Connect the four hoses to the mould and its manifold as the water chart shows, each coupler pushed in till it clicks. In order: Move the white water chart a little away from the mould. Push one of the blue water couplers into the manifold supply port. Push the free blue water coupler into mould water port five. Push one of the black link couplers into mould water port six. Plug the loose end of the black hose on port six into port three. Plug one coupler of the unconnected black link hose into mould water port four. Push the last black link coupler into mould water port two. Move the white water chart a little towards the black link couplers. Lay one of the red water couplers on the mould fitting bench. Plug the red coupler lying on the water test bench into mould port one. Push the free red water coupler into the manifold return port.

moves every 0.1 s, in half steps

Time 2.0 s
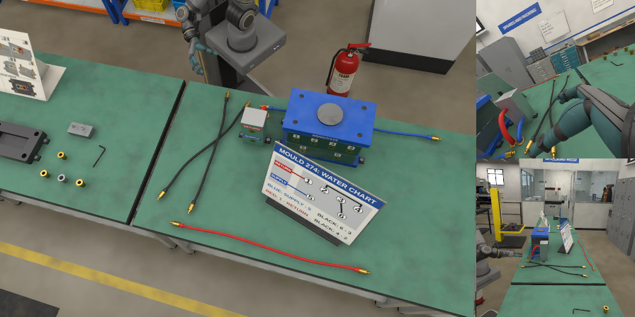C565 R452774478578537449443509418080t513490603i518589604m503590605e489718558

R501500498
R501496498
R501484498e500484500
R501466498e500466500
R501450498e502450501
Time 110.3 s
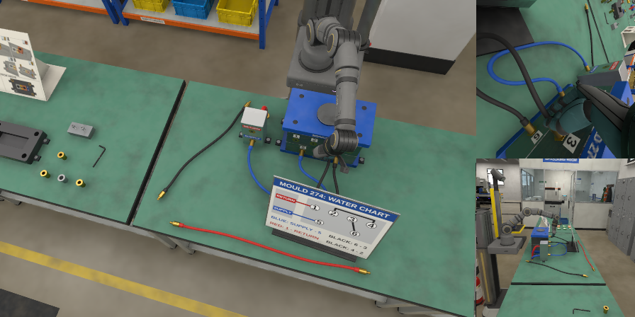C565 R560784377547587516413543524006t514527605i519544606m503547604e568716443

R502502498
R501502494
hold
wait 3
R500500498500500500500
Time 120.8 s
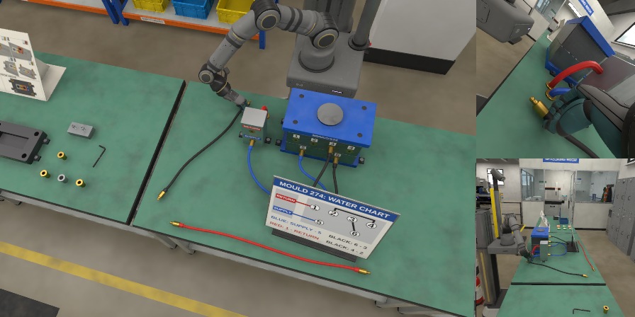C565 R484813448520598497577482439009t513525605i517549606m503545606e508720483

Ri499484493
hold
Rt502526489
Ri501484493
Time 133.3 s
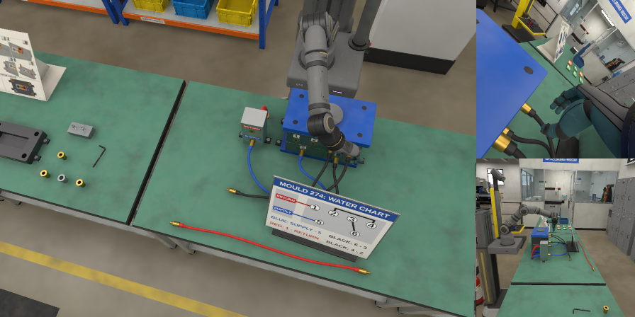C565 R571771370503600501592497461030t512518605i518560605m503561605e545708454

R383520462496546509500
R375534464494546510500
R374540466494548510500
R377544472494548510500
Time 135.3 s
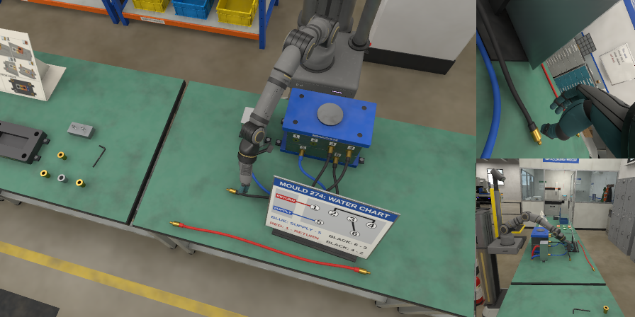C565 R484795357475597494491492401030t512518605i518560605m503561605e534721447

hold
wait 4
R500500500
R500502500500502500500
hold
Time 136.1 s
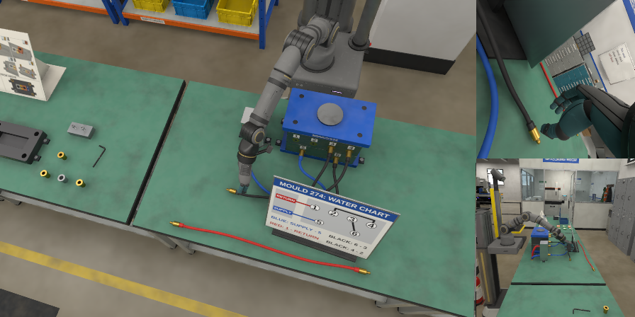C565 R484795357475597494490492401030t512518605i518560605m503561605e534721447

hold
hold
R494526499
R487554497500498498500
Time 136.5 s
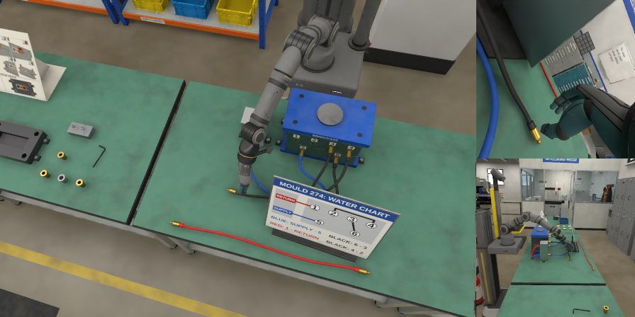C565 R484796357475597494490492401030t512518605i518560605m503561605e534722447

R480578494
R478584493
R482572494
R487556497
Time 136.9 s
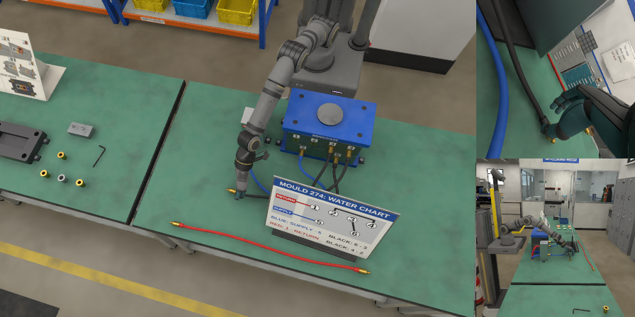C565 R481809356476597494490492401030t512518605i518560605m503561605e529731445

R491532498
hold
R498506500
Rt500504500i500497500m500498500
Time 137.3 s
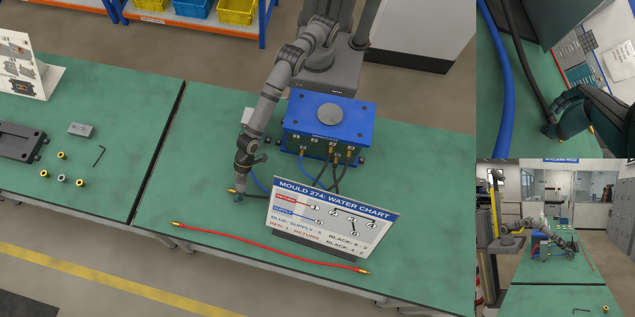C565 R480813355475597494490491401030t512518604i518560605m503561605e528734444

Rt500506500i500495500m500495500
Ri500494500
Rt501505500i500494500m500495500
Rt501505500i500494500m500495500
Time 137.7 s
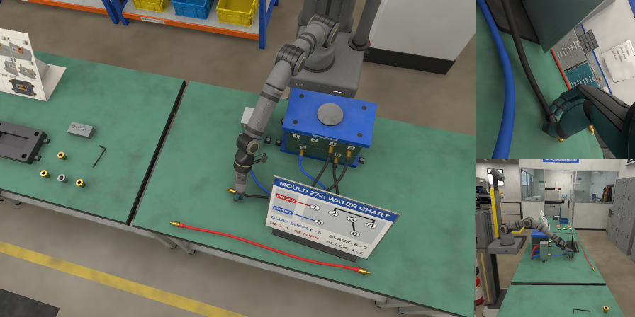C565 R480813356475597494490492401021t512521605i518554606m503556605e528734444

Rt501505500i500494500m500495500
Rt501505500i500494500m500495500
Ri500499500m500495500
Rt501501499m500495500
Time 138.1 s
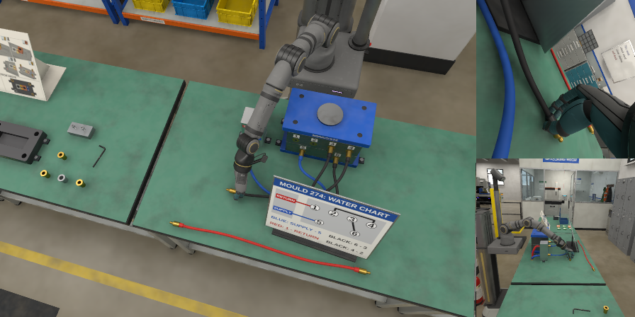C565 R480813356475597494490492401014t511523605i518550606m503550605e528734444

Rm500495500
Rt502512497i499491497m500498498
R500504500t503521494i499486495m500496497
Rt504528490i499482493m500493496
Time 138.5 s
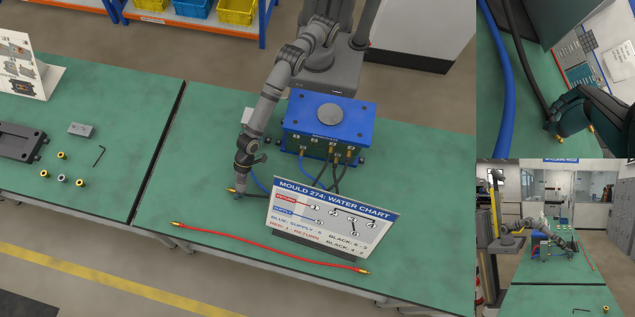C565 R480813356475597494491492401011t511525604i518548605m503548605e528734444

hold
Rm501493497
Ri493488494m501492496
Rt504527489m501491496
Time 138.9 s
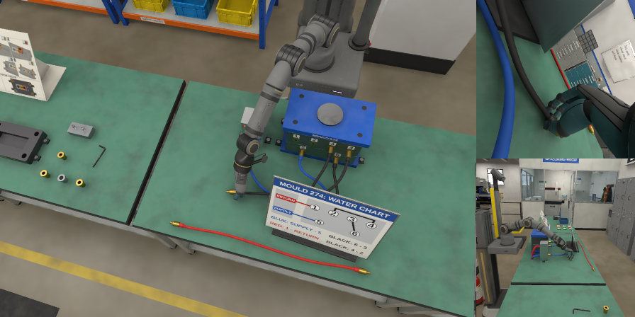C565 R480813355475597494490491401009t511525605i522544605m504549605e528734444

hold
Ri499483493
hold
hold
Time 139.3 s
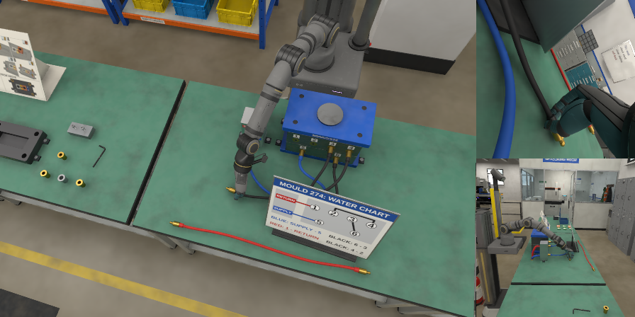C565 R480813356475597494491491401009t510525604i513548606m504547605e528734444

hold
hold
R504478501507500496500
R509456502515502493500
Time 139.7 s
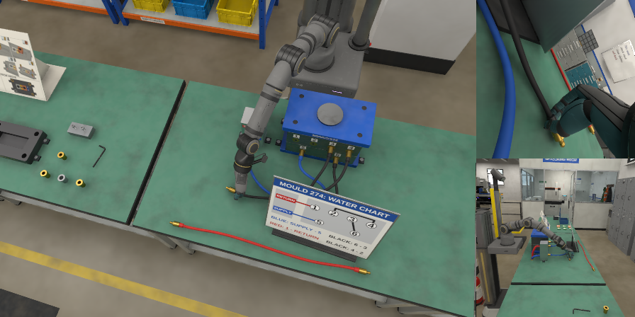C565 R480813356476597495490492401009t511525604i514548606m504547605e528734444

R517440504522510489500t504524491i503484493m500494497
R524440507528520486500t503520494i503486495m500495498
R536442513530530485500
R542442515528536486500t503523492i500485494m501494498
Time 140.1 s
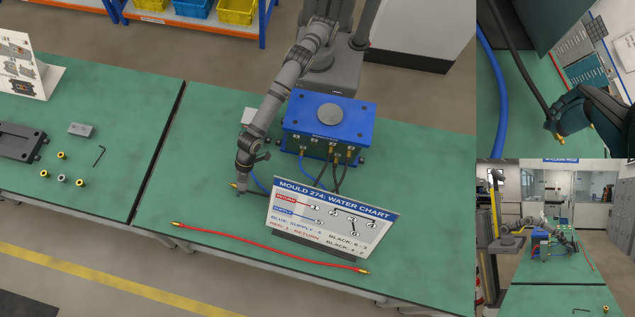C565 R484804357484598510482507402009t511525605i518547606m503547605e535732441

R551438519524540487500t504526490i499483493m501493497
R558434522520542487500t504528489i498482492m500492496
R565432525516544488500
R570432528514544489500
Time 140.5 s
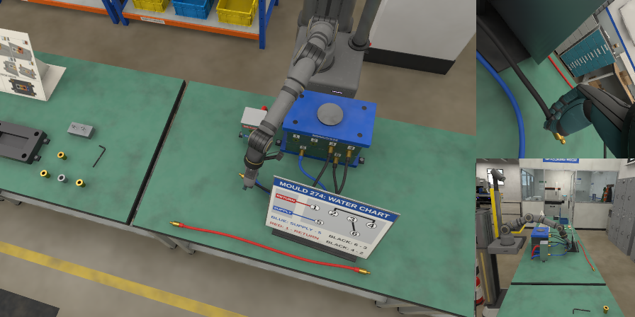C565 R493793361495597524461520410009t511525605i516547606m503547605e544727440

R576438528508546492500
R580444528507548492500e572458511
R575458523504546489500
R566470520500546484500
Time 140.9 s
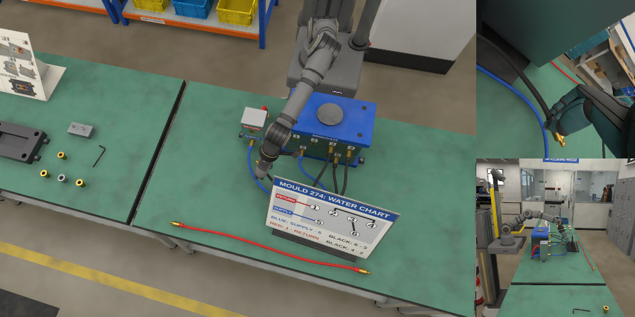C565 R506784365507596528440526424009t511525605i515547606m502547604e554720441

R559480516500544480500
R554488515498544480500
R556492512498542482500
R558496512496542482500
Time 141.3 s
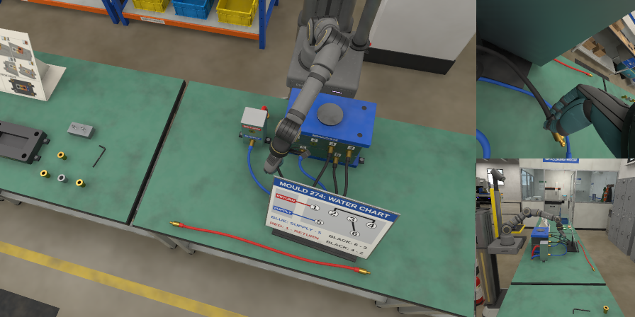C565 R516782367523595522426532441009t511525605i515547606m502547604e559716443

R560500511497542484500
R560502511495542489500
R562506511498544492500
R562504511499544494500
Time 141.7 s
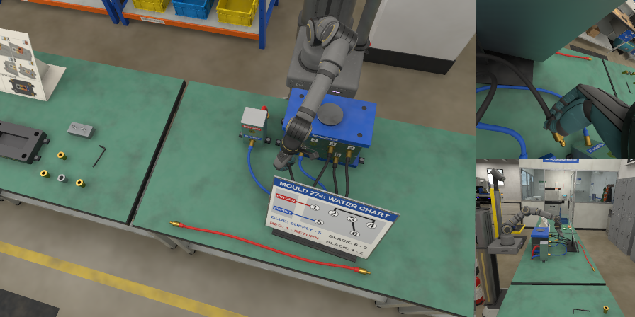C565 R527782369535593513417537459009t511525605i515547606m502547604e565714445

R562504511500542498500
R562504511501542504500
R562506511502542502500
R559506510504540499500
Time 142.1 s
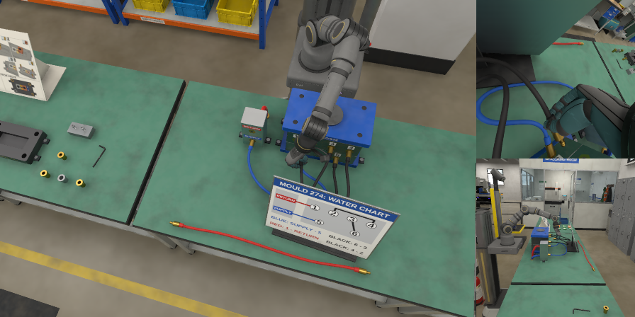C565 R537783370537593504409537481009t511525605i515547606m502547604e573713447

R540504506503528497500
R523502503
hold
hold
